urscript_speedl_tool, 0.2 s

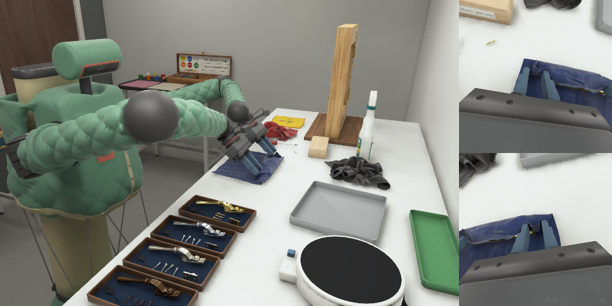R 97 521 1097, 66 69 -28, -40 0 -92, 26. L 171 522 1264, 65 70 -28, -40 0 -92, 26. Base. Camera 558, 0 39 92, 100 0 0

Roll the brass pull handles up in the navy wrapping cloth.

speedl(in_tool([-0.002, -0.001, 0.003, -0.01, -0.02, -0.01]), a=5) # right
rq_move(195) # right
speedl(in_tool([0.000, 0.000, 0.000, 0.00, 0.00, 0.00]), a=5) # left
rq_move(195) # left
set_base([0.000, 0.000, 0.00])
